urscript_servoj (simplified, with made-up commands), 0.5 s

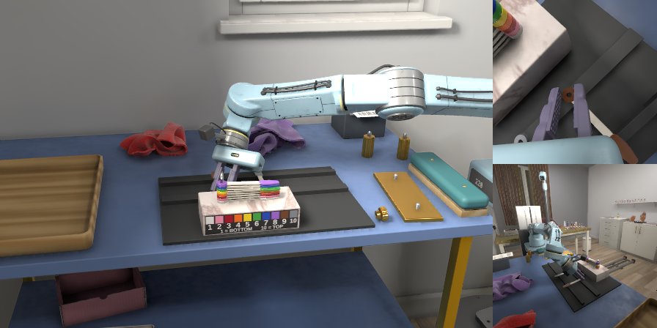R joints -9 80 -58 40 -51 -90 -65, 843 34 34, 38 56 -74, 83 -56 0, 18. Torso joints 438. Camera 960 1059 547, -16 -90 -41, -99 17 1
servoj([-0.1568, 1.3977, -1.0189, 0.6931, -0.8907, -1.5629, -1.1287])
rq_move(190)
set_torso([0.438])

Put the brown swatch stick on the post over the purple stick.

servoj([-0.1810, 1.3607, -1.0277, 0.7403, -0.9013, -1.5571, -1.1096])
rq_move(210)
